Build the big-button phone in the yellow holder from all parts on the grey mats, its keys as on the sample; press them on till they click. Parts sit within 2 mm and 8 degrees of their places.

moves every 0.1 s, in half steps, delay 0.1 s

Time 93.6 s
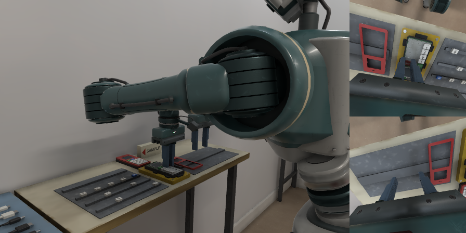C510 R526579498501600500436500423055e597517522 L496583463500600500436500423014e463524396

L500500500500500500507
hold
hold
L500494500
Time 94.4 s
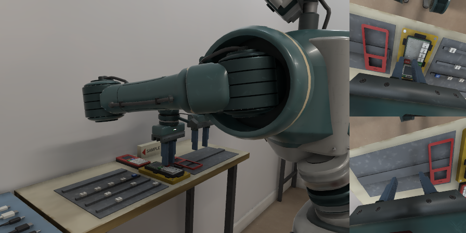C510 R526579498500600500436500423055e597517522 L494580461500600500436500423021e461522392

L444504426e465492421
L437504416
L435504413
L439506420
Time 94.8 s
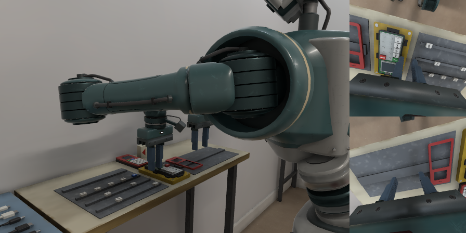C510 R526579498500600500436500423055e597517522 L482580445500600501436500423021e454521373

L447510431
L462516450
L481524474
L496524493
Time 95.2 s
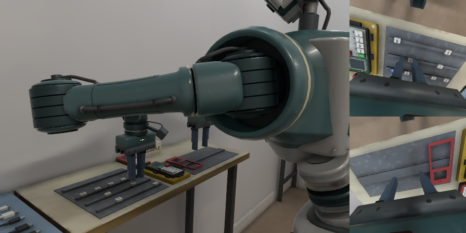C510 R526579498500600500436500423055e597517522 L473584432500600501436501423021e452522360

hold
hold
hold
L498500501500500500489
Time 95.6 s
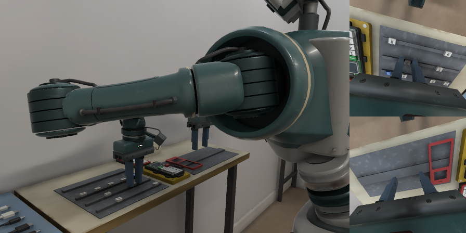C510 R526579498501600500436500423055e597517522 L473585432500600501436500423021e453523360

hold
L500500500
hold
L501496502
L506476506500500500496
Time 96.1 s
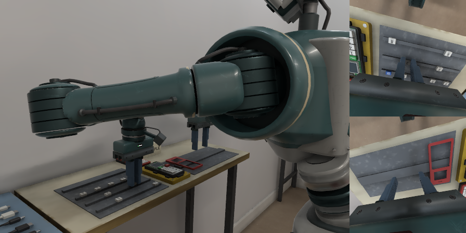C510 R526579498501600500436500423055e597517522 L473585432500600501436501423014e452523360

L514456517500500500505e498476522
L538462543e502480552
L562484568
L571498581
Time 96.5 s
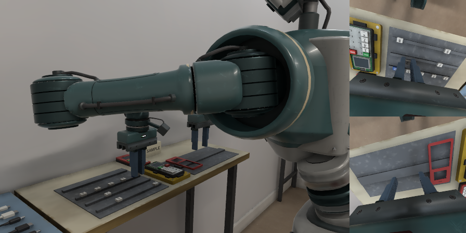C510 R526579498501600500436500423055e597517522 L478579438500600500436500423014e453520371

L572498583
L569500578
L565502569
L546508550e528502558
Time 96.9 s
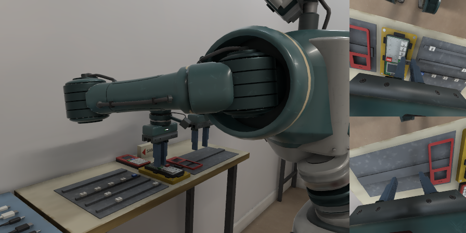C510 R526579498501600500436500423055e597517522 L493578456500600500436500423014e460522391

L525512527
L509510511
hold
hold
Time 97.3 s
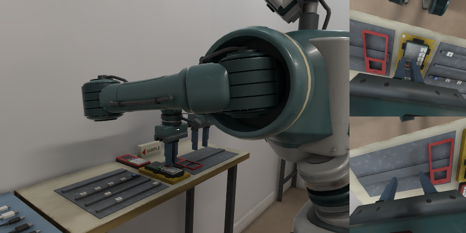C510 R526579498501600500436500423055e597517522 L498580461500600500436500423014e462523395

hold
L500504500
L498510501
L498514501
L500514500
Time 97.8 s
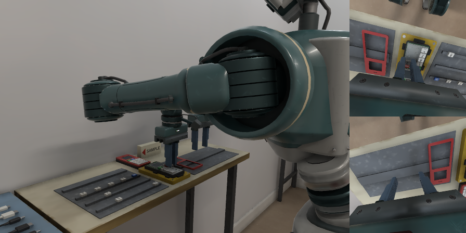C510 R526579498501600500436500423055e597517522 L498582461500600500436500423014e463523395

L500512500
L500516500
L500518500
L500514500
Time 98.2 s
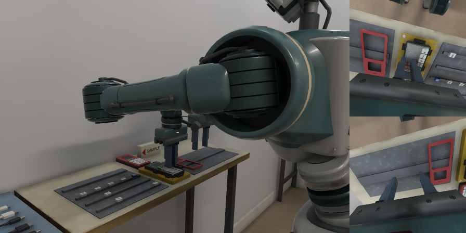C510 R526578498500600500436500423055e597517522 L498582461500600501436500423014e463524395

L500508500
L500502500
L500500500
hold
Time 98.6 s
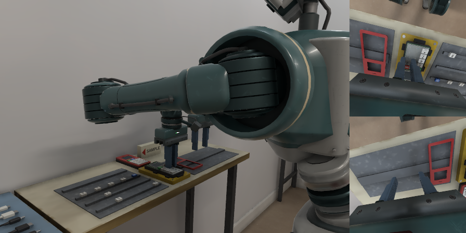C510 R526579498501600500436500423055e597517522 L498582461500600500436500423014e463524395

hold
L500500500500500500514
L500500500500500500507
hold
hold
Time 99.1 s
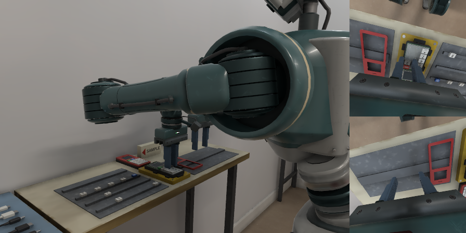C510 R526579498501600500436500423055e597517522 L498582461500600500436500423021e463524395

L500494500
L500484500
L492480486
L478490464
L464498440
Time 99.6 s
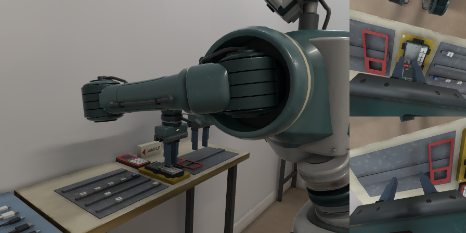C510 R526579498500600500436500423055e597517522 L497580459500600500436500423021e460522392

L454502423e465494419
L448502412e465492402
L446504409e471492397
L447504406e480492396
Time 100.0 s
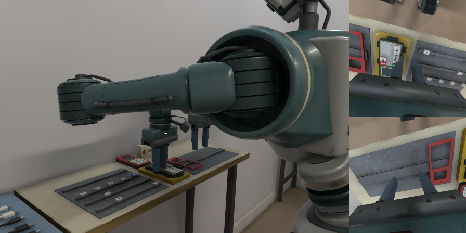C510 R526579498500600500436500423055e597517522 L487580442500600501436501423021e454521372

L445502407
L445502407
L445504407
L450506411
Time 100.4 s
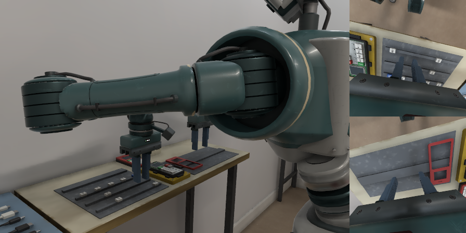C510 R526579498500600500436500423055e597517522 L475581422500600501436501423021e453520348

L457508423
L469516446
L485526474
L496524493
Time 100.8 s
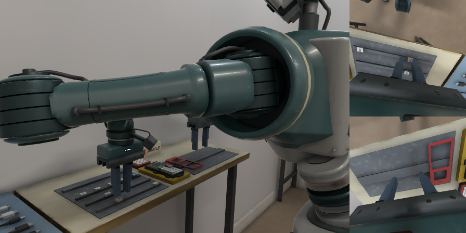C510 R526579498500600500436500423055e597517522 L468583408500600501436501423021e455520334

hold
hold
hold
L501500502500500500489
hold
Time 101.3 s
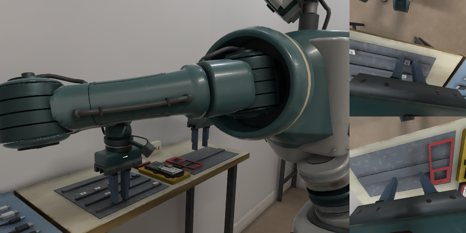C510 R526579498501600500436500423055e597517522 L467585408500600501436501423021e455520335

hold
hold
L502486503
L506462510500500500496e495482512
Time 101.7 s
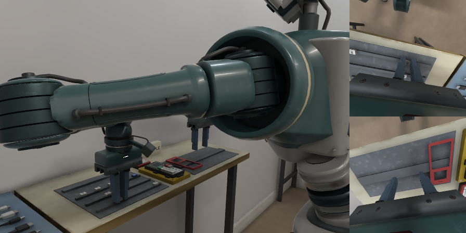C510 R526579498501600500436500423055e597517522 L468585408500600501436501423014e455520335

L520458532501500502505e489484534
L540474562e483494576
L555492584
L560498590
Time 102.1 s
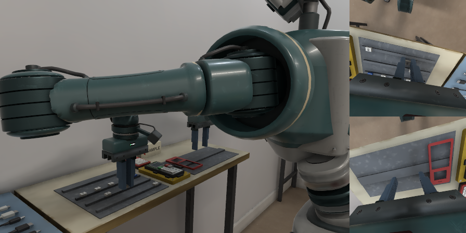C510 R526579498501600500436500423055e597517522 L473579417499600501436500423014e452518349

L560500590
L561500592
L561500592
L560500590e524502608
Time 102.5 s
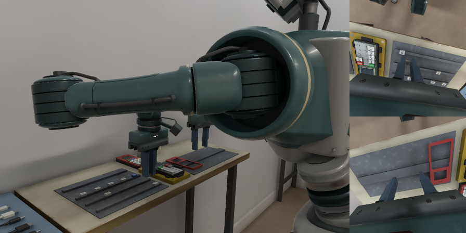C510 R526579498501600500436500423055e597517522 L486579437499600500436500423014e454521373

L558500587
L554500582
L544504565
L528510542
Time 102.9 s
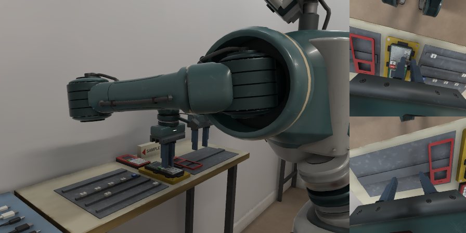C510 R526579498501600500436500423055e597517522 L498579455499600500436500423014e461522392

L514512520
L504508507
hold
hold
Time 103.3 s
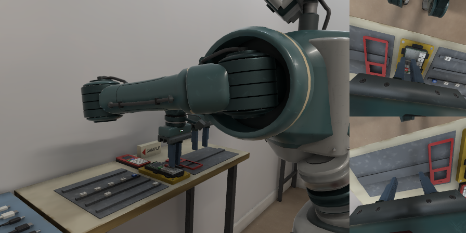C510 R526579498501600500436500423055e597517522 L501581459499600501436500423014e462523395

L497504499
L498510501
L500514500
L502514499
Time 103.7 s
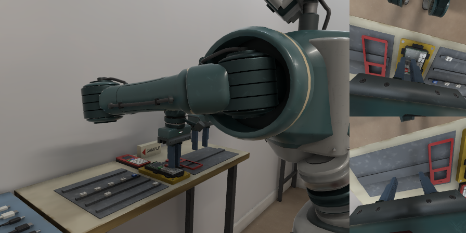C510 R526579498501600500436500423055e597517522 L500582459499600501436500423014e462524395

L500512500
L500516500
L500516500499500498500
L500514500
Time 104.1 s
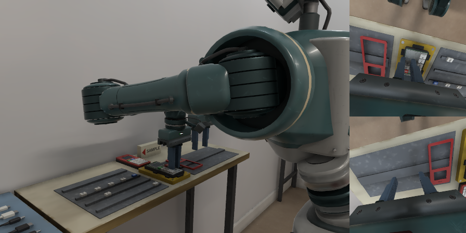C510 R526578498500600500436500423055e597517522 L500583459499600501436500423014e462524395

L500508500
L500502500
L500500500
hold
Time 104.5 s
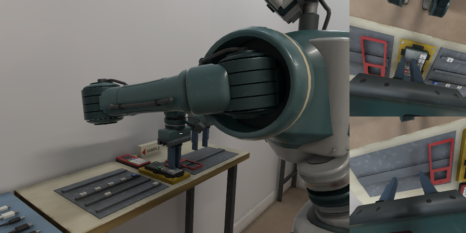C510 R526579498501600500436500423055e597517522 L500583459500600501436500423014e462524395

hold
L500500500500500500515
L500500500500500500507
hold
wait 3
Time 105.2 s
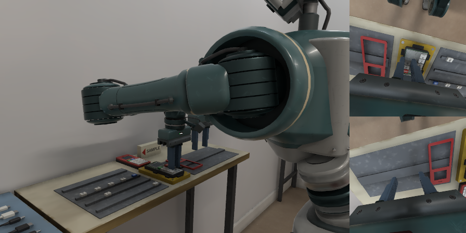C510 R526579498501600500436500423055e597517522 L500583459500600501436500423021e462524395

L500494500
L500484500
L488480491
L467490475e481488467
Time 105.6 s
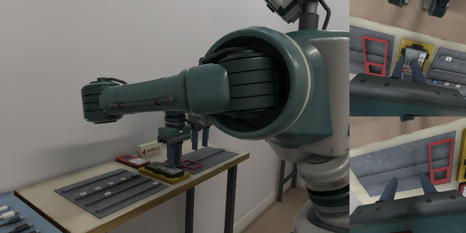C510 R526579498500600500436500423055e597517522 L500580458500600500436500423021e462523394

L444498458e472486447
L427502445
L418504436
L414502434
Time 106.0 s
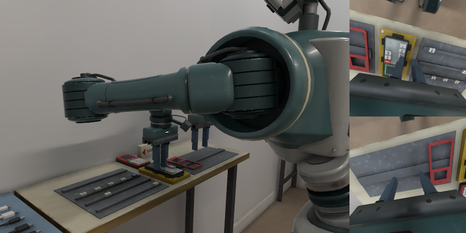C510 R526579498500600500436500423055e597517522 L485580447500600501436501423021e455521379

L414502434
L415502435
L417504434
L414504434e497488421
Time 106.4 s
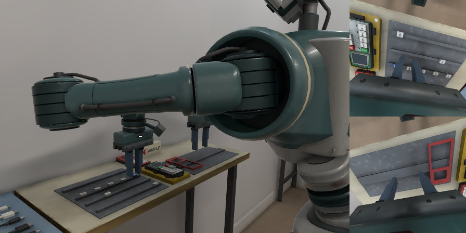C510 R526579498500600500436500423055e597517522 L467580433500600501436501423021e452520360

L414502434e501484424
L414502434
L421504437
L430508445
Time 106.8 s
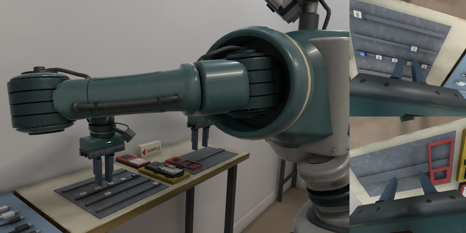C510 R526579498501600500436500423055e597517522 L450581419500600501436501423021e453518344

L451514461
L476524482
L493522495
L500512500
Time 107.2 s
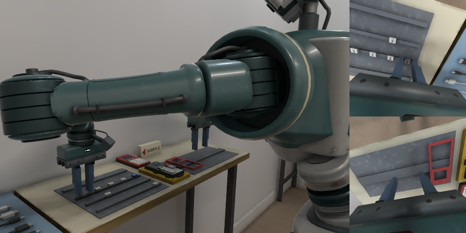C510 R526579498501600500436500423055e597517522 L443585414500600501436501423021e454519340

hold
hold
L501500502500500500489
hold
hold
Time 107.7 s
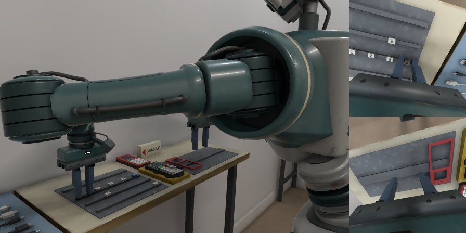C510 R526579498501600500436500423055e597517522 L443585414500600501436501423016e454520340

hold
L500496500
L507476505500500500496
L520456514500500500505
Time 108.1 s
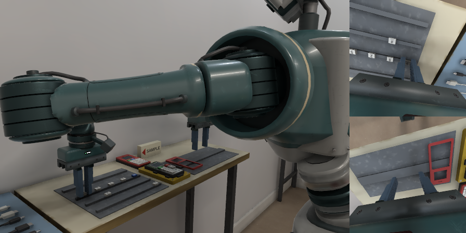C510 R526579498501600500436500423055e597517522 L443584414500600501436501423014e454519340

L547464533
L573484553e491494549
L588496563e491496565
L592500565
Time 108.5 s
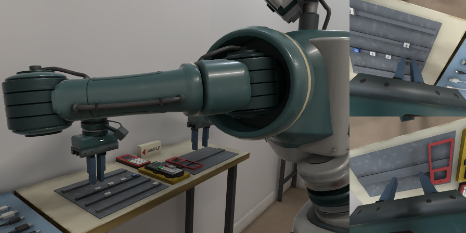C510 R526579498501600500436500423055e597517522 L457578424500600501436500423014e452517349

L590500566
L589500564
L591500563
L591500563
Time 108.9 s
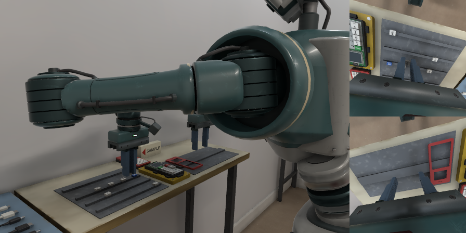C510 R526579498501600500436500423055e597517522 L474578436500600500436500423014e453520367

L589500564e520504592
L588500563
L585498560
L576500553
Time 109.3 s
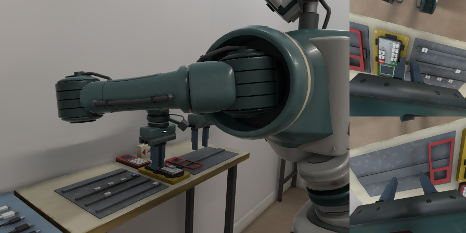C510 R526579498501600500436500423055e597517522 L495578451500600500436500423014e458521387

L554508538
L531514522
L512510509
hold
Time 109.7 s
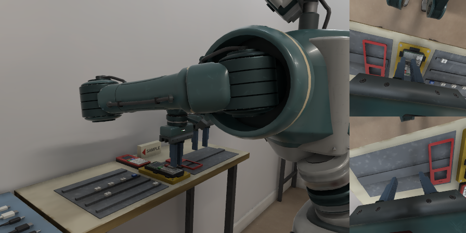C510 R526579498501600500436500423055e597517522 L503580457500600500436500423014e462523394

hold
hold
L500506500
L501510497
L501514497
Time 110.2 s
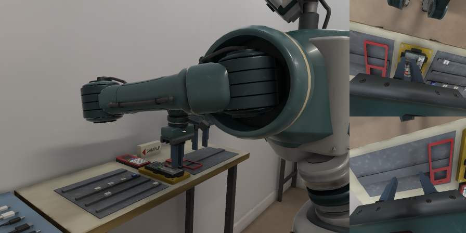C510 R526579498501600500436500423055e597517522 L503581457500600501436500423014e462524394

L500514500
L500514500
L500516500
hold
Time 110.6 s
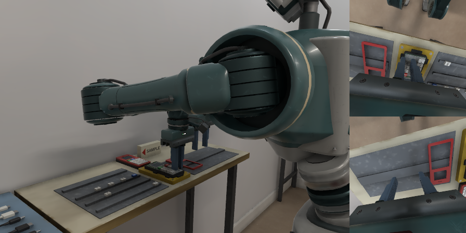C510 R526578498500600500436500423055e597517522 L503583457499600501436500423014e462524394

hold
L500508500
L500502500
L500500500
hold
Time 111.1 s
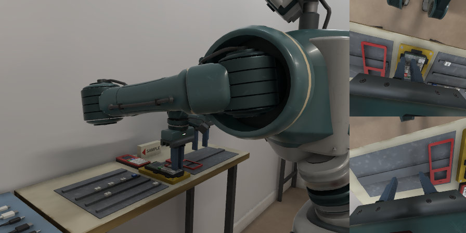C510 R526579498501600500436500423055e597517522 L503583457500600500436500423014e462524394

hold
L500500500500500500514
L500500500500500500507
hold
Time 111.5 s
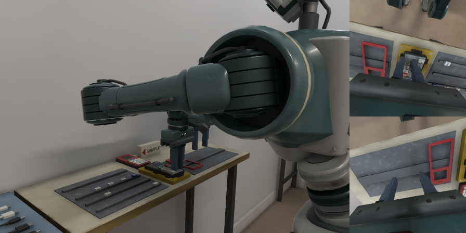C510 R526579498501600500436500423055e597517522 L503583457500600500436500423021e462524394

hold
L500494500
L500482500
L490480490e490480490
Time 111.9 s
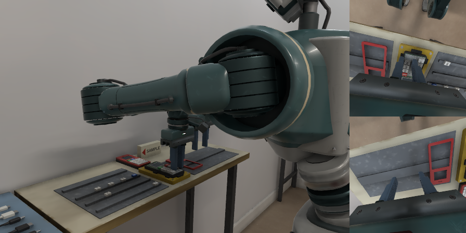C510 R526579498501600500436500423055e597517522 L503581457500600500436500423021e462524394

L471490473
L448500453
L433502439
L426504430
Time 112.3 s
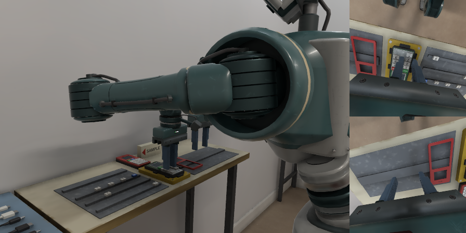C510 R526579498500600500436500423055e597518522 L493580448500600501436500423021e456522383

L422504427
L422504427
L422502427e488486406
L422502427
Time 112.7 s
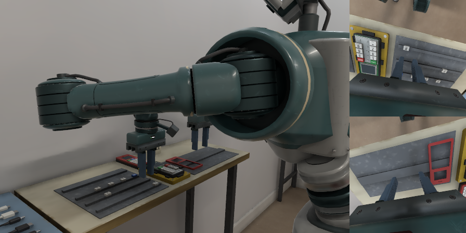C510 R526579498500600500436500423055e597517522 L477580432500600501436501423021e452520361

L419502426
L427506431
L436508440
L456516458
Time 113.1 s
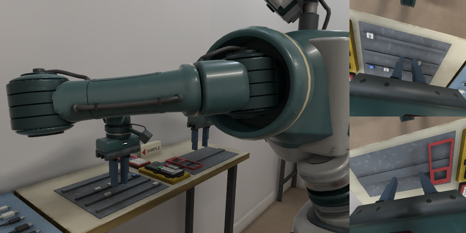C510 R526579498501600500436500423055e597517522 L461581418500600501436501423021e453519343

L479524480
L494524494
hold
hold
